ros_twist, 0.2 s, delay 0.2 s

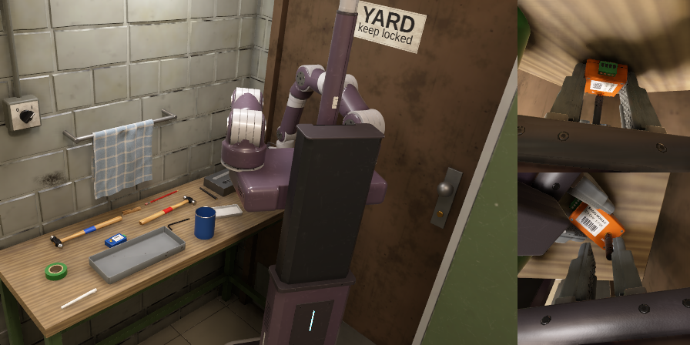R 453 -97 67, 1 0 -100, 69 -73 1, 22. L 466 -66 20, -15 -62 -77, 98 -22 -1, 39. Base. Camera -1143 556 1011, 84 -29 -47, -27 -96 11

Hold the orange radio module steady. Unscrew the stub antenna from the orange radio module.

right_twist: {linear: {x: 0.016, y: -0.016, z: -0.003}, angular: {x: 0.00, y: 0.00, z: 0.00}}
right_gripper: {position: 0.022}
left_twist: {linear: {x: 0.000, y: 0.000, z: 0.000}, angular: {x: 0.00, y: 0.00, z: 0.00}}
left_gripper: {position: 0.029}
cmd_vel: {linear: {x: 0.000, y: 0.000}, angular: {z: 0.00}}
